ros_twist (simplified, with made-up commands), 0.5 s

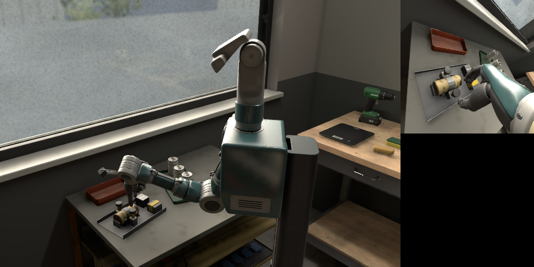R 497 -294 947, 0 -1 -100, 20 -98 1, 47, tips 15 16 124, 24 77 126, 7 78 125, -10 40 66, -21 39 60. Base. Camera 31 973 1800, 14 -91 -39, -99 -16 1

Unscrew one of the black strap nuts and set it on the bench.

twist: {linear: {x: 0.001, y: 0.006, z: -0.035}, angular: {x: 0.00, y: 0.00, z: -0.23}}
gripper: {position: 0.035}
thumb: {thumb_x: 0.000, thumb_y: 0.000, thumb_z: 0.000}
index: {index_x: 0.000, index_y: -0.008, index_z: 0.000}
middle: {middle_x: -0.001, middle_y: 0.000, middle_z: 0.000}
ring: {ring_x: 0.000, ring_y: 0.002, ring_z: -0.001}
little: {little_x: -0.001, little_y: 0.000, little_z: -0.002}
cmd_vel: {linear: {x: 0.000, y: 0.000}, angular: {z: 0.000}}
